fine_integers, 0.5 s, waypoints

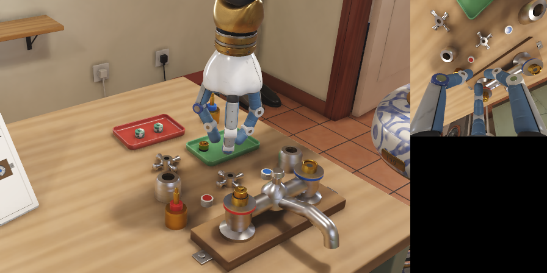R 576 2 126, 1 0 -100, -53 85 0, 24, tips 0 -21 146, 18 10 146, -17 10 146. Camera 970 633 556, -42 -76 -50, -88 47 4
57570,173,12579,-8591,30091,21,2448,0,-2059,14593,1772,969,14611,-1729,991,14621

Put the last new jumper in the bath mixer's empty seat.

52855,-15296,5460,-11891,28985,-13,2486,0,-2109,14685,1826,1022,14694,-1788,1014,14645
